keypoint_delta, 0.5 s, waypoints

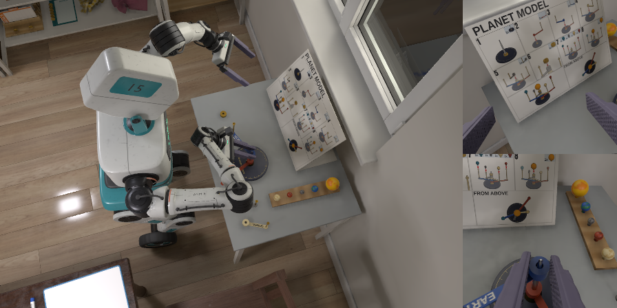R 122 1512 578, 77 64 2, 2 0 -100, 27. L 103 1381 887, 72 68 -17, -20 -4 -98, 128. Base. Camera 1646, 2 93 35, 100 -3 0

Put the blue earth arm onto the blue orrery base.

R499549500501500474500500527 B500500500
